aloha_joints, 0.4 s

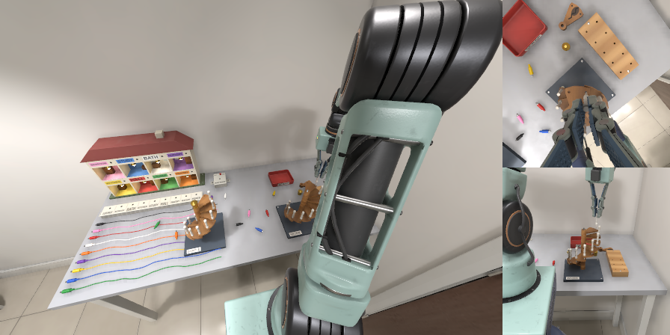R joints 24 18 -11 102 4 60 -9, 419 -249 270, 0 0 -100, -45 -89 0, 8. Torso joints 386. Base. Camera 2 118 729, 73 -15 -67, -21 -98 0
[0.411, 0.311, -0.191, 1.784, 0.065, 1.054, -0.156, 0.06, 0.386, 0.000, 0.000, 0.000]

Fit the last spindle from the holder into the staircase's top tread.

[0.412, 0.322, -0.190, 1.798, 0.068, 1.028, -0.158, 0.00, 0.386, 0.000, 0.000, 0.000]
